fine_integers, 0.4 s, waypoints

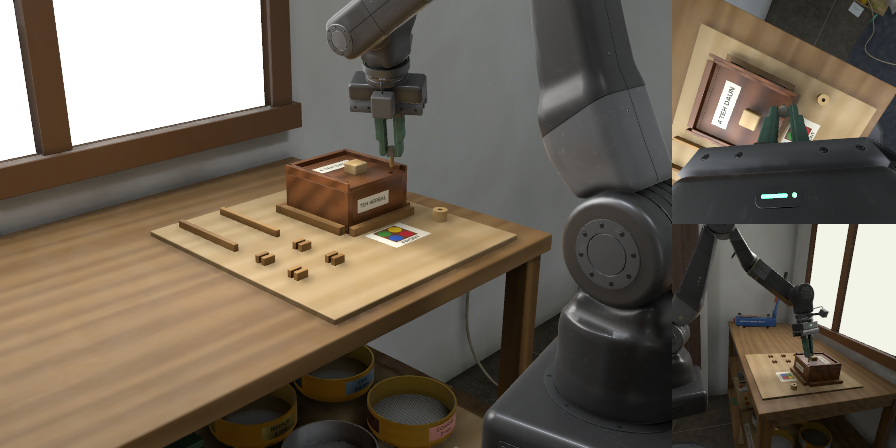R 515 -229 127, 10 -28 -95, -94 -34 0, 14. Base. Camera -143 815 474, 55 -75 -36, -81 -59 -1
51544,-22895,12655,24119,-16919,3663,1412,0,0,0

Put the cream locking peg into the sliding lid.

51626,-22941,11632,24128,-16934,3661,0,-8,22,0
